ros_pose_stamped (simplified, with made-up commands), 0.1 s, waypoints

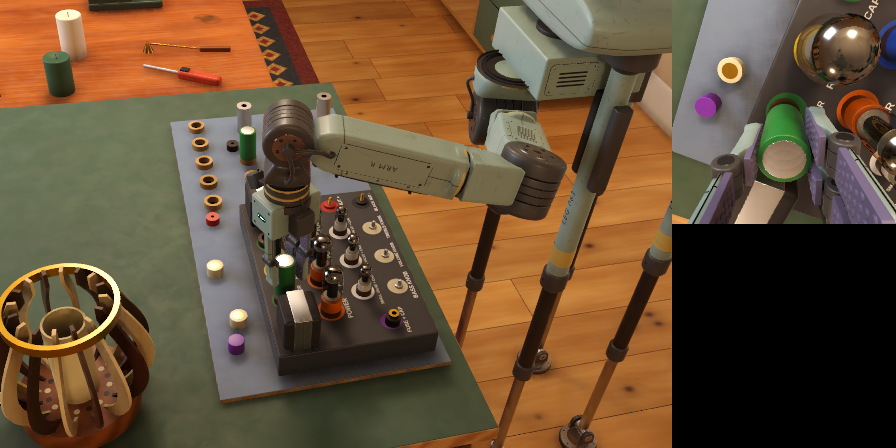R 698 287 127, 0 0 -100, -91 -42 0, 31. Base. Camera 881 1125 952, -22 -73 -65, -97 24 6
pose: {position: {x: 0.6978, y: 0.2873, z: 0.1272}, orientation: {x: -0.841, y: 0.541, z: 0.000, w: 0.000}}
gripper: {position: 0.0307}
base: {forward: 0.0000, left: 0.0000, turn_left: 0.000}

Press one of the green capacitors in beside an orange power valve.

pose: {position: {x: 0.6977, y: 0.2870, z: 0.1207}, orientation: {x: -0.843, y: 0.538, z: -0.002, w: 0.002}}
gripper: {position: 0.0000}
base: {forward: -0.0005, left: -0.0004, turn_left: 0.000}
